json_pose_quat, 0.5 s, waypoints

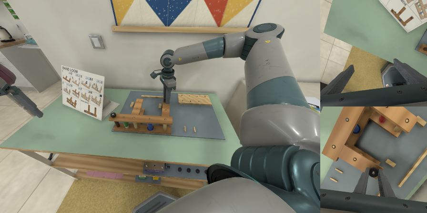R 575 -324 137, 0 0 -100, 99 -15 0, 27. L 632 336 252, 0 0 -100, 0 -100 0, 128. Base. Head -28 43. Camera 126 -39 583, 64 -34 -69, -47 -88 0
{"right": {"position": [0.575, -0.324, 0.137], "rotation": [0.000, 0.757, 0.653, -0.001], "gripper": 0.027}, "left": {"position": [0.632, 0.336, 0.252], "rotation": [0.000, 1.000, 0.001, -0.001], "gripper": 0.128}, "base": [0.000, 0.000, 0.000], "head": [-0.488, 0.756]}

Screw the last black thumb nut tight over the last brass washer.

{"right": {"position": [0.575, -0.324, 0.138], "rotation": [0.000, 0.737, 0.676, -0.001], "gripper": 0.042}, "base": [0.000, 0.000, 0.001]}
